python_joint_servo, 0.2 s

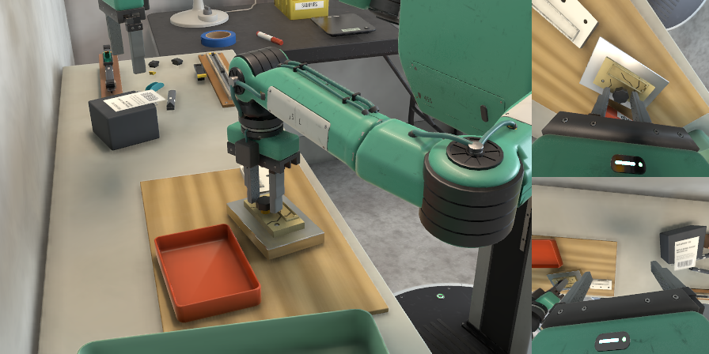R joints 112 45 -98 88 -75 98 -137, 631 -288 246, 0 0 -100, 0 -100 0, 110. L joints 82 19 -83 103 84 -96 102, 520 -6 68, 0 0 -100, -33 94 0, 38. Torso joints 511. Camera 940 818 604, -40 -78 -47, -88 47 -3
right.servo_j([1.955, 0.791, -1.709, 1.536, -1.307, 1.714, -2.396])
right.gripper.move(0.110)
left.servo_j([1.439, 0.325, -1.450, 1.792, 1.460, -1.673, 1.788])
left.gripper.move(0.038)
torso.move(0.511)

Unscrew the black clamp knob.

left.servo_j([1.446, 0.326, -1.459, 1.792, 1.466, -1.666, 1.309])
